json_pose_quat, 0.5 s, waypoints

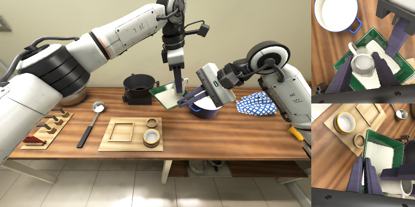R 471 -107 203, 27 55 -79, 72 42 55, 6. L 541 -102 241, 9 -25 -96, -99 9 -12, 46. Base. Head 0 42. Camera 154 0 487, 74 0 -67, 0 -100 0
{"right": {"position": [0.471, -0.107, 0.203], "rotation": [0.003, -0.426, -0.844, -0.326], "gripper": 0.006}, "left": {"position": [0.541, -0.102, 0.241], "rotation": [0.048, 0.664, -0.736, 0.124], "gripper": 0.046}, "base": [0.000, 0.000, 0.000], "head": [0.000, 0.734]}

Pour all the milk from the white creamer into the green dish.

{"right": {"position": [0.471, -0.106, 0.206], "rotation": [-0.001, -0.424, -0.842, -0.333], "gripper": 0.000}, "left": {"position": [0.543, -0.106, 0.244], "rotation": [0.095, 0.646, -0.720, 0.233], "gripper": 0.036}}
